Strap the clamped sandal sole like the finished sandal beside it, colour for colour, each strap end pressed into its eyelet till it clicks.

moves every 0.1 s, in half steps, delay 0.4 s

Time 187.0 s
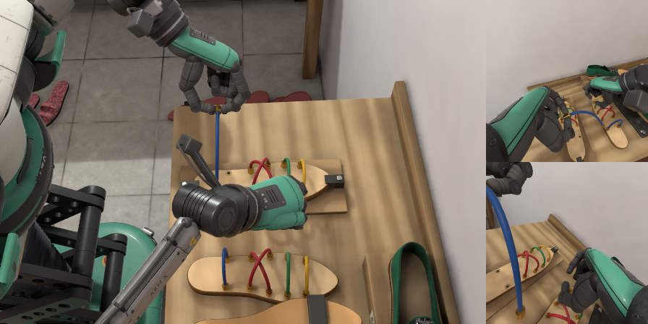C557 R500702359502598522592490538008t518531606i518563608m506543574r490540566l478539559e428660268 L482678387505587450400500491001t518465606i519444608m506456565r490459558l478459552e434660488

R482524520 L500506504
R492518512
R500508506
R500504502
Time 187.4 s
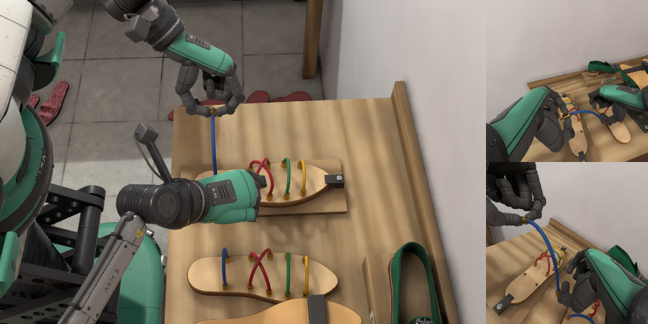C557 R487705365503595532596488527008t518531606i518563608m506543574r490540566l478539559e425661266 L482683389505587450400500491001t518465606i519444608m506456565r490459558l478459552e432662491

R500500500
hold
hold
hold
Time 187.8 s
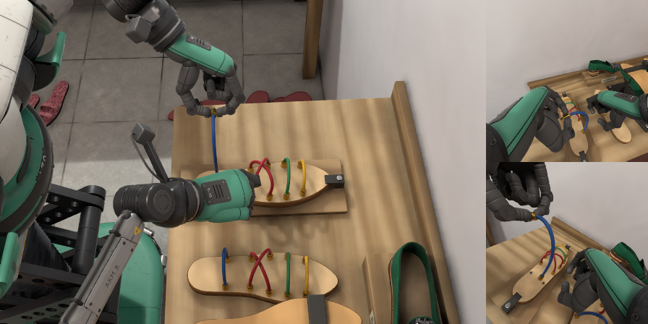C557 R487707367502595532596489527008t518531606i518563608m506543574r490540566l478539559e426662267 L482683389505587450400500491001t518465606i519444608m506456565r490459558l478459552e432663491

hold
hold
hold
Lt500498499i501504497r500499499
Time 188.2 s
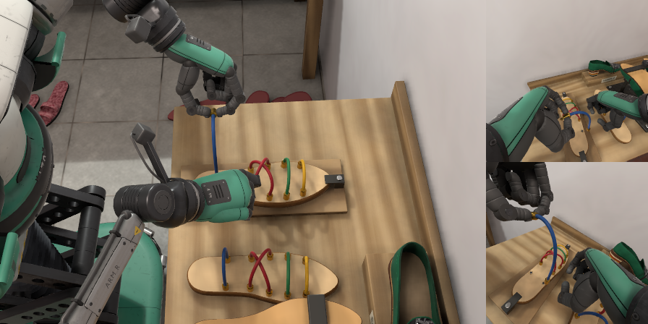C557 R487707366502595532596489527008t518531606i518563608m506543574r490540566l478539559e426662267 L482683389505587450400500491001t518465606i519444608m506456565r490459558l478459552e432663491

hold
hold
hold
hold
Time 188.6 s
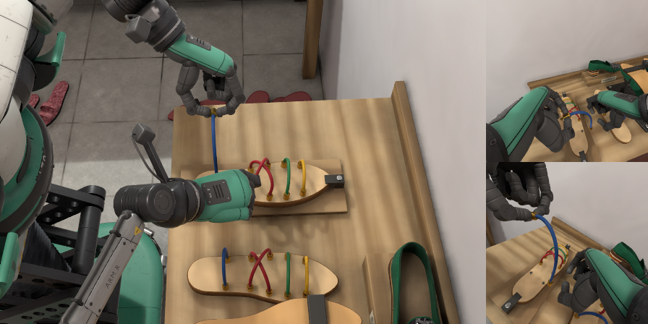C557 R487707366502595532596489527008t518531606i518563608m506543574r490540566l478539559e426662267 L482683389505587450400500491001t518465606i519444607m506456565r490458557l478459552e432663491

hold
hold
hold
R494500502500500502500
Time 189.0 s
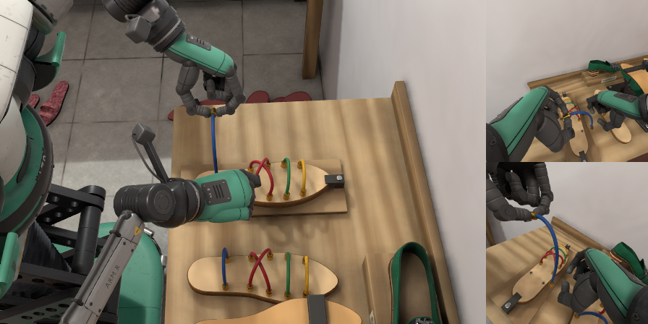C557 R487707366502595532596489527008t518531606i518563608m506543574r490540566l478539559e426662267 L482683389505587450400500491001t517466606i519444607m506456565r490458557l478459552e432663491

R488500504500500504500
R482502508500500504500
R480504510500500506500e502490506
R484508514
R490510518
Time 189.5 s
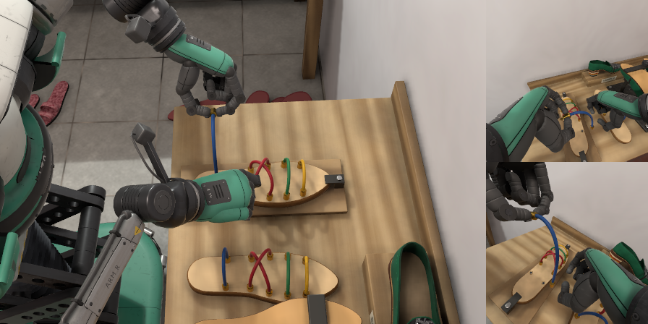C557 R486707367502595532596489527008t518531606i518563608m506543574r490540566l478539559e426662267 L482683389505587450400500491001t517466606i519444607m506456565r490458557l478459552e432663491

R494510516
R496506512
R498502506
hold
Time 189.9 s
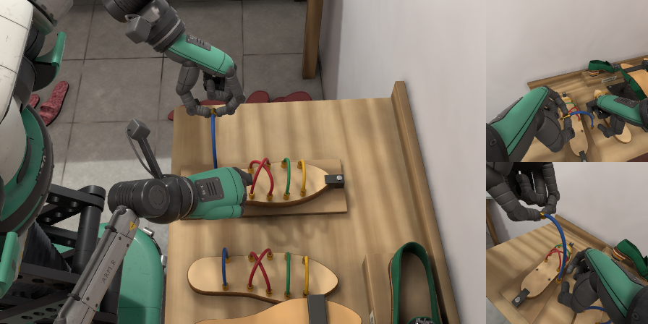C557 R482708370499595532596492527008t518531606i518563608m506543574r490540566l478539559e427660268 L482683389505587450400500491001t517466606i519444607m506456565r490458557l478459552e432663491

hold
Rt500501500i500497500
Rt500503500i501495500
Rt500503500i501495500
